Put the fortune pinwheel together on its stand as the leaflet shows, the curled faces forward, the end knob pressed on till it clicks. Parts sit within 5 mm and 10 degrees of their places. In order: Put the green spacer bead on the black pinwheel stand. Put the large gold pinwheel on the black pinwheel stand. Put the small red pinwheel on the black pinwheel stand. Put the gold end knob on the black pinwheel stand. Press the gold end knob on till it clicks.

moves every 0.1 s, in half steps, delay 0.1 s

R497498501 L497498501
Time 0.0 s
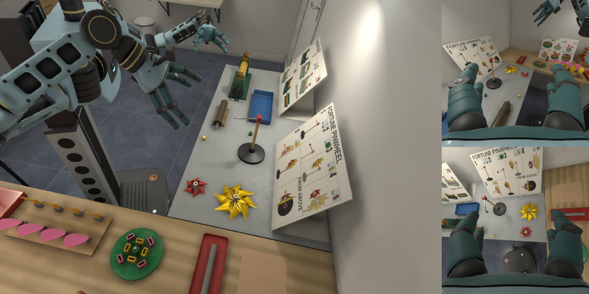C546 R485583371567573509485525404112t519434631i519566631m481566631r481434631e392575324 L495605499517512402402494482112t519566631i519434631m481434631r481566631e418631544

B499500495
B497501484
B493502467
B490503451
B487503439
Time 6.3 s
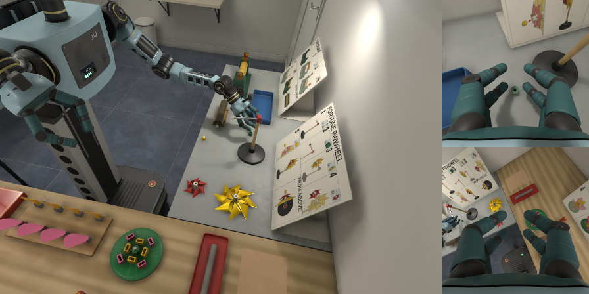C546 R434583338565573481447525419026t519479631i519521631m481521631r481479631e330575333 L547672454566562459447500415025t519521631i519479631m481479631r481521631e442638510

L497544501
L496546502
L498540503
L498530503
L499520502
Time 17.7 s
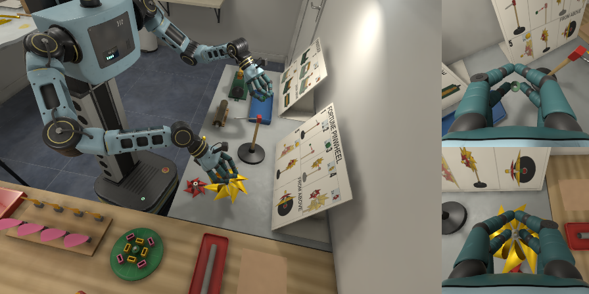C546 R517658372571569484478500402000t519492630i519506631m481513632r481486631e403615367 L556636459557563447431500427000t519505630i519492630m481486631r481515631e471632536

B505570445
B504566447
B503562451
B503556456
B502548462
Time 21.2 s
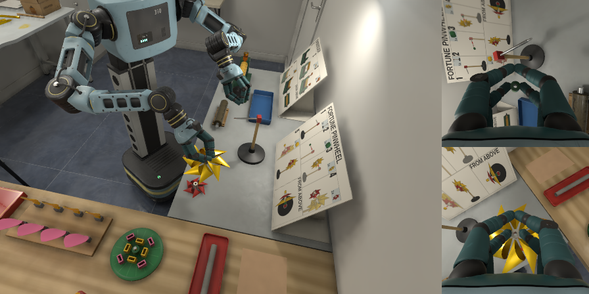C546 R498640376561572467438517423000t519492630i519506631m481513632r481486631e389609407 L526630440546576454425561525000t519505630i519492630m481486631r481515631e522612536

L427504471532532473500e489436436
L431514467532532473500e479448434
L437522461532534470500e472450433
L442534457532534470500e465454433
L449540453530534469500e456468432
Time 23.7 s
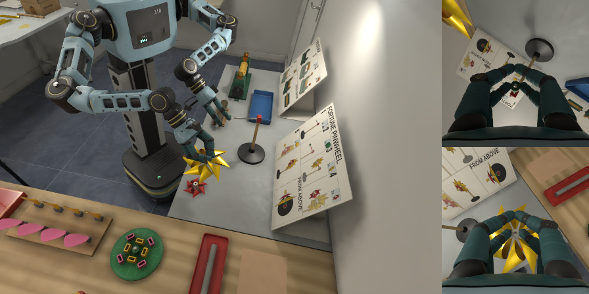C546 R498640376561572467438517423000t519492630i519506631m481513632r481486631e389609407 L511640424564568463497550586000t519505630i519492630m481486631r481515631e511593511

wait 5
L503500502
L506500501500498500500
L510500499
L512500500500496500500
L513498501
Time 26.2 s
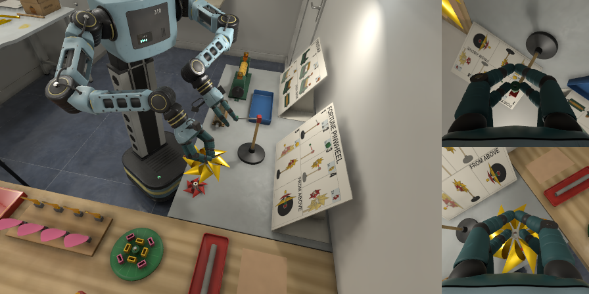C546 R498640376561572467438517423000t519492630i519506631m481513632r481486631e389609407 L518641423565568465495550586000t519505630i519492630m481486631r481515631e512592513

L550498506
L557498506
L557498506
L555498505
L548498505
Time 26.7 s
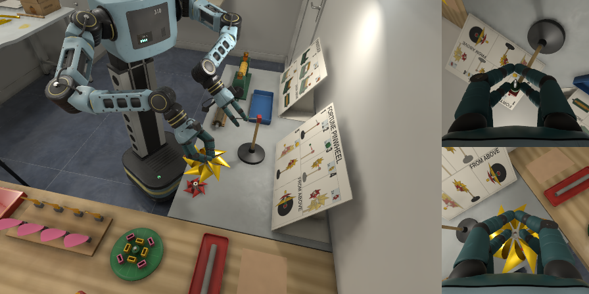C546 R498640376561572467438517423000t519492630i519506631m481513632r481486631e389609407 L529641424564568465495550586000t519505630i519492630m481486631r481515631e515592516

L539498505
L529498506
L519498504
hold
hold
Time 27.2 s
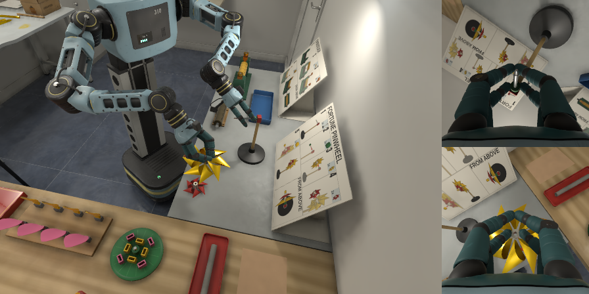C546 R498640376561572467438517423000t519492630i519506631m481513632r481486631e389609407 L535641424564568465495550586000t519505630i519492630m481486631r481515631e516591517

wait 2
Lt500499499i500503499m500505498r500495498
Lt500506500i500496500m500500499r500499499
Lt500513501i500490501m500496500r500504500
Lt500514501i500488501m500494500r500506500
hold
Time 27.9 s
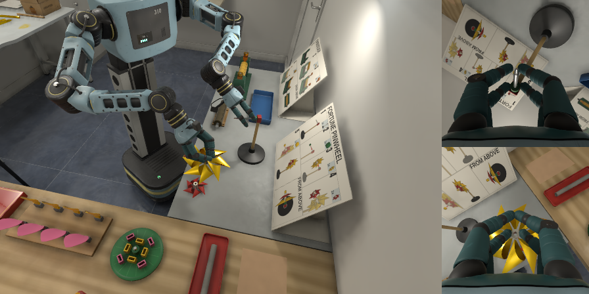C546 R498640376561572467438517423000t519492630i519506631m481513632r481486631e389609407 L535641424565568465495550586016t519516631i519485631m481482631r481518631e517591517

hold
Lm500499500
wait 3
R500498504503502499500 L498498503
R499498506505504499500 L494494506
R498496508511510497500 L488486509e503502506
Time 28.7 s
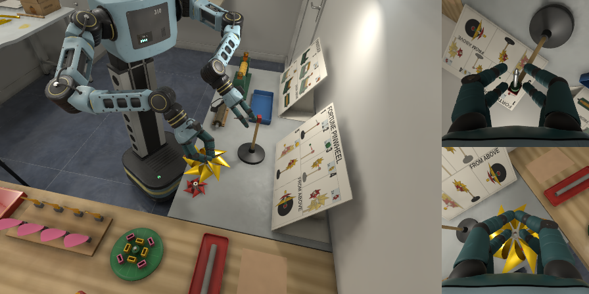C546 R498640376561572467438518424000t519492630i519506631m481513632r481486631e389609407 L535641424565568465495550586025t519521631i519480631m481479631r481521631e517591517

R497496512516516496500 L479476516
R498494515523524493500 L471462522
R496494519529530489500 L467446532499500502500
R496492519534534490500 L477430540500498504500
R495494520537534489500 L498416547500494507500
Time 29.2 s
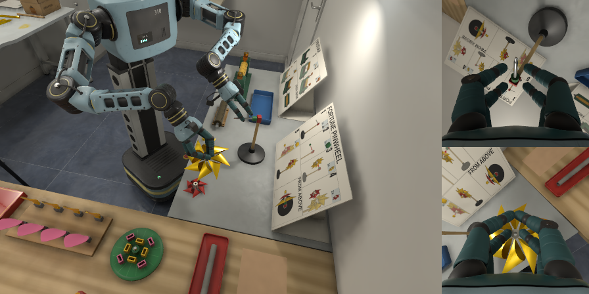C546 R498639378560574469429530436000t519492630i519506631m481513632r481486631e390609407 L530634427564568464495550586025t519521631i519480631m481479631r481521631e518590519

R497492521537536489500 L525406552499492509500
R497494521538536487500 L553396557498492511500
R497492521538536487500 L571392556
R497494521539536488500 L583390556499502502500
R496492523538536490500 L584398550499506497500e526466562
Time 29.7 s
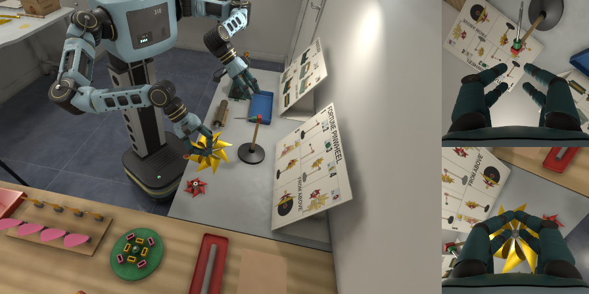C546 R497638382559576474420549465000t519492630i519506631m481513632r481486631e390611408 L537616437562571466489551585025t519521631i519480631m481479631r481521631e524582528

R496494523537536489500 L584414543501508491500e521478552
R496492526535536488500 L575436530501506491500e513482538
R495494532532538484500 L562460520502502492500e507490520
R497496540529540482500 L545476510501500494500
R500496551526542480500 L525488505
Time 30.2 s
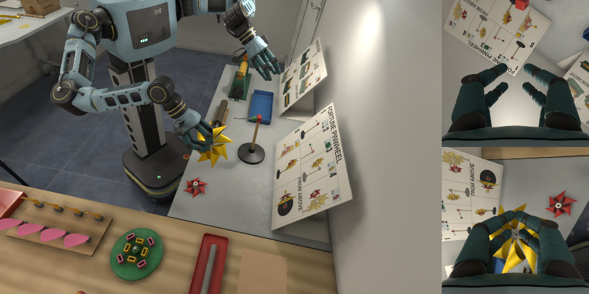C546 R496637388560577478421562502000t519492630i519506631m481513632r481486631e389614409 L553602443563569464495550586025t519521631i519480631m481479631r481521631e528576538

R501498561524542479500
R502496568520542477500
R502498571520542477500
R504500572522542478500
R505504570528540480500
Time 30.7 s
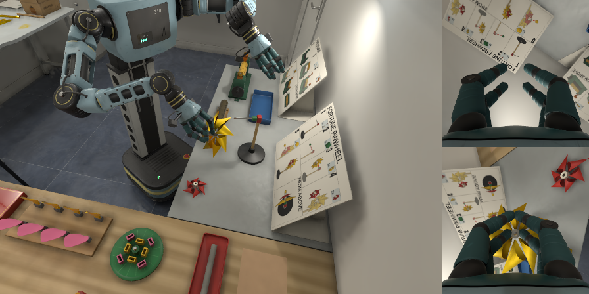C546 R497637399563572472434569530000t519492630i519506631m481513632r481486631e388618412 L554601443564568464495550586025t519521631i519480631m481479631r481521631e528576539

R505506570532536482500
R506508569536534482500
R505510570538532483500
R506510569540532484500
R507510567540532484500
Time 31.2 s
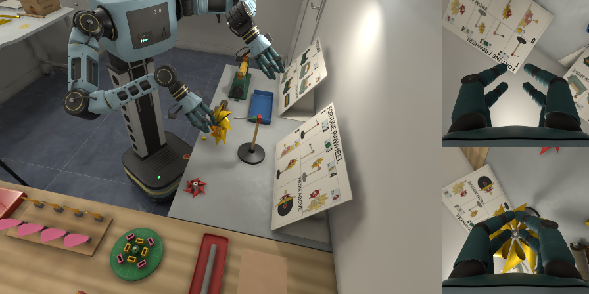C546 R498639412565571472454566559000t519492630i519506631m481513632r481486631e391625416 L554601443564568464495550586025t519521631i519480631m481479631r481521631e528576539

R511510560540532484500
R514508550540530484500
R521506536541530482500
R526502522541530482500
R528502512538530483500
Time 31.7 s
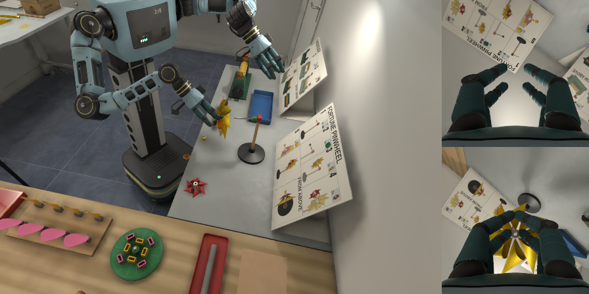C546 R501640422568570478478548585000t519492630i519506631m481513632r481486631e395634424 L554601444564568464495550586025t519521631i519480631m481479631r481521631e528576539

R528500507534528485500
R523500504528524488500
R519498504522518490500
R511498502
R506498501508506495500
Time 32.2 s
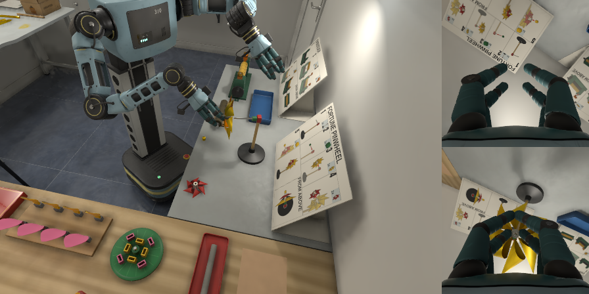C546 R506641423570569480494533594000t519492630i519506631m481513632r481486631e399636428 L554601444564568464495550586025t519521631i519480631m481479631r481521631e528576539

hold
hold
R499498502500500500500
hold
hold
hold
R497500501
L497498501
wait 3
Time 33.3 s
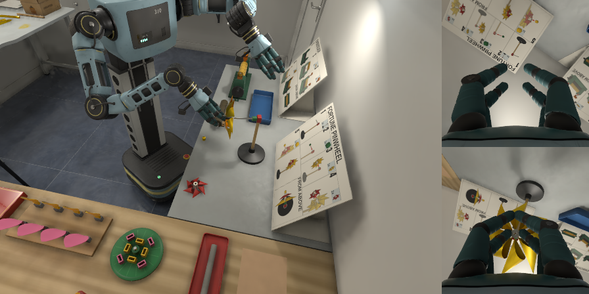C546 R506641423570568481496531595000t519492630i519506631m481513632r481486631e399637429 L554601443564568464495550586025t519521631i519480631m481479631r481521631e528576538

hold
R497498501
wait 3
R499500502
R502502501499498497500
R503502502500498496500
R506504501500498493500
R509504501500498493500
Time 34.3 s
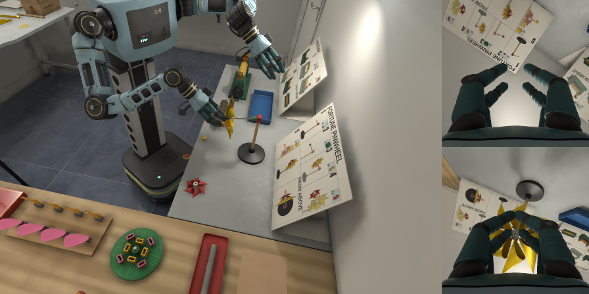C546 R507641423571568481496531595000t519492630i519506631m481513632r481486631e399637429 L554601443564568464495551586025t519521631i519480631m481479631r481521631e528576538

R512502500
R513500501
R513498501
R512498503
R512498503
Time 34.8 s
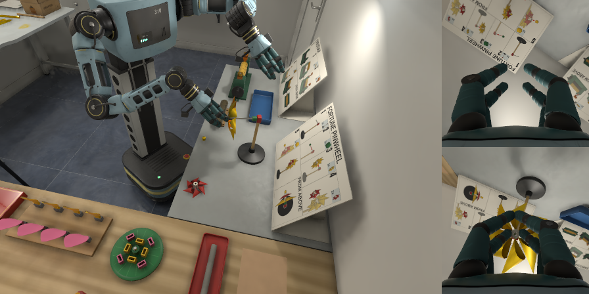C546 R509641423573566482496531595000t519492630i519506631m481513632r481486631e399637429 L554601443564568464495550586025t519521631i519480631m481479631r481521631e528576538

R512500503
R511500502
R508500502
R503498502
hold
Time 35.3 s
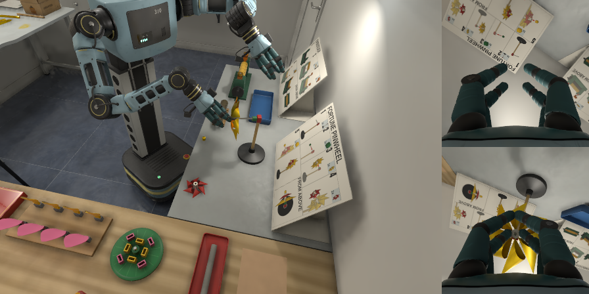C546 R512642423573566482496531595000t519492630i519506631m481513632r481486631e402637430 L554601443564568464495550586025t519521631i519480631m481479631r481521631e528576538

hold
R506498501
R513498501
R528498503
R540498503501500498500
R549498503
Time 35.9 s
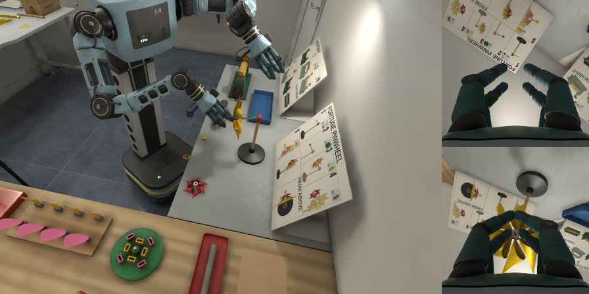C546 R515641423573566482496531595000t519492630i519506631m481513632r481486631e404637430 L554601443564568464495550586025t519521631i519480631m481479631r481521631e528576538

R553498505
R548498505
R540498503
R528498503
R518498501
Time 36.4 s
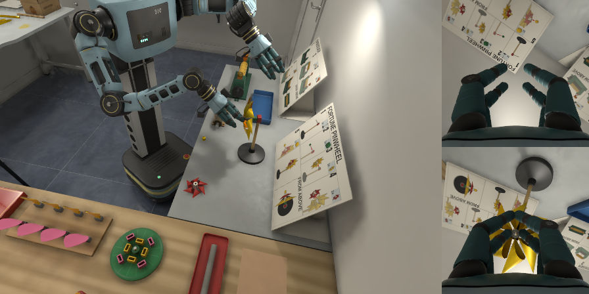C546 R524642423573565482496531595000t519492630i519506631m481513632r481486631e412634432 L554601443564568464495551586025t519521631i519480631m481479631r481521631e528576538

hold
hold
hold
hold
Rt500501500i500498499m500495498r500505498
Rt500495500i500505500m500500499r500500499
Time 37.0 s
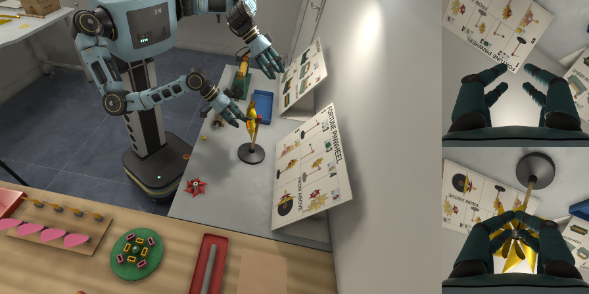C546 R526641424574565482496531595000t519492630i519506631m481513632r481486631e414634433 L554601443564568464495551586025t519521631i519480631m481479631r481521631e528576538

Rt500489500i500512500m500505499r500495499
Rt500488501i500514501m500507500r500494500
Rr500494500
Ri500506500
Rt500499500r500498500
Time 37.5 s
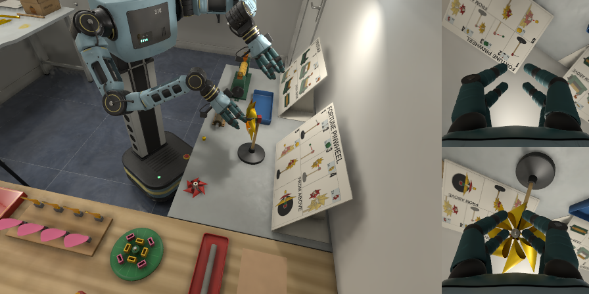C546 R526641424574565482496531595023t519480631i519519631m481520631r481480631e414634433 L554601443564568464495551586025t519521631i519480631m481479631r481521631e528576538

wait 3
R496496502
R492494502
R484486504
R473476507
R455466509500498500500
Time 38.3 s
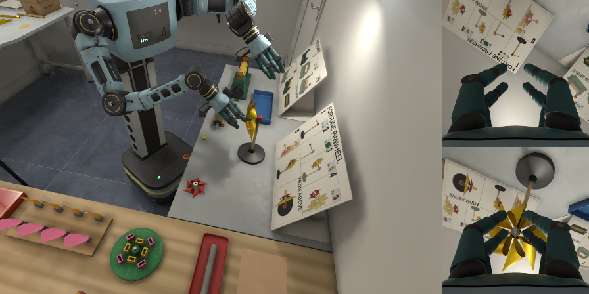C546 R525640424574565482496531595025t519480631i519521631m481520631r481479631e414634432 L554601443564568464495551586025t519521631i519480631m481479631r481521631e528576538

R438458510497496501500
R416458504492494502500
R397466497484490504500
R384482485475486506500
R379500473467480508500
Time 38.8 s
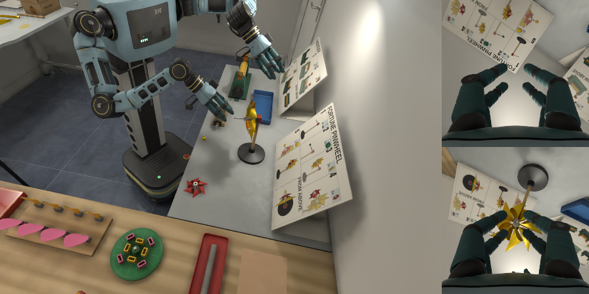C546 R511633424574565481493535593025t519480631i519521631m481520631r481479631e406635429 L554601443564568464495551586025t519521631i519480631m481479631r481521631e528576538

R391514461462474510500
R410522452459470511500
R436526446459468511500
R462530443461464512500
R481530442461464512500
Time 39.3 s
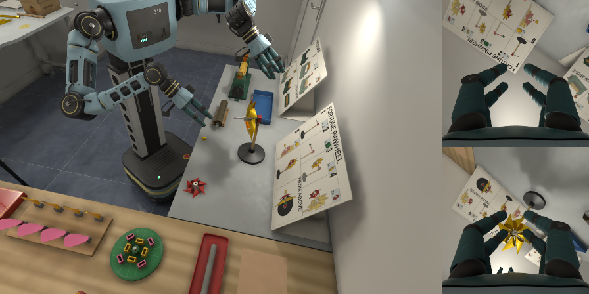C546 R493636416574564478475557578025t519480631i519521631m481520631r481479631e384632422 L554601443564568464495551586025t519521631i519480631m481479631r481521631e528576538

R490530438461462512500
R493530438462462510500
R493530438463462511500
R493530438463464511500
R493530438463464511500
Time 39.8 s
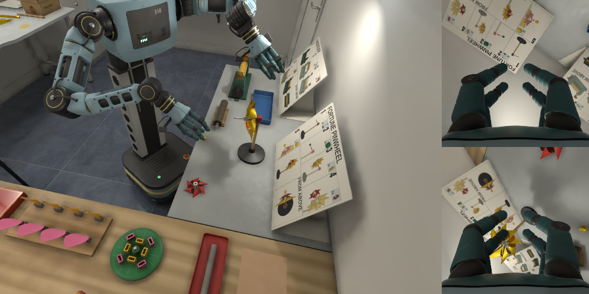C546 R491643404574564481453571552025t519480631i519521631m481520631r481479631e376625417 L554601443564568464495550586025t519521631i519480631m481479631r481521631e528576538

R493530438462464510500
R493530438462462510500
R493530438461462512500
R494530439461462512500
R496528444461464512500
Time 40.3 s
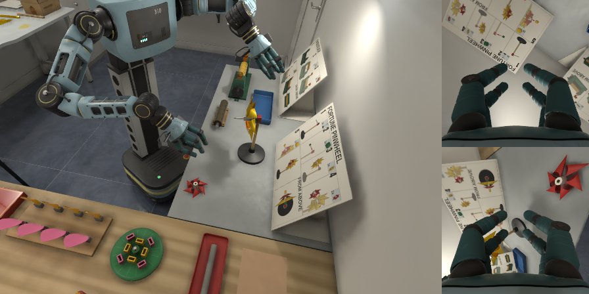C546 R490649391574565483438576519025t519480631i519521631m481520631r481479631e374619414 L554601443564568464495550586025t519521631i519480631m481479631r481521631e528576538

R495528453461464512500
R495524465461466512500
R497524477460466513500
R499522486460468513500
R501524491459468515500
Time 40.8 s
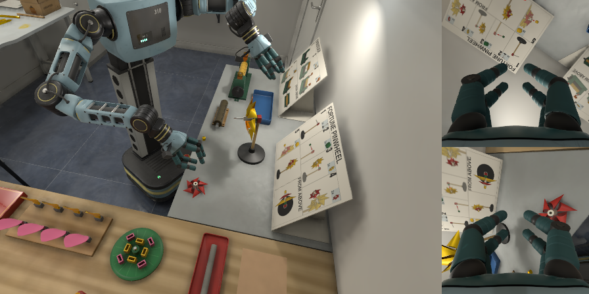C546 R490655383573567484432571483025t519480631i519521631m481520631r481479631e375617412 L554601443564568464495550586025t519521631i519480631m481479631r481521631e528576538

R500522493457468514500
R499522495457468514500
R499522495457468514500
R499520495457470514500
R500522496459470515500
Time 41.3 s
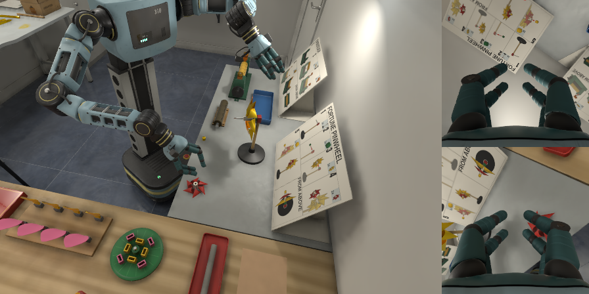C546 R490659381570568480433555450025t519480631i519521631m481520631r481479631e376616411 L554601443564568464495550586025t519521631i519480631m481479631r481521631e528576538

R500522496459470515500
R500524496459468515500
R499522495458468512500
R499522495458468512500
R498522496460468513500
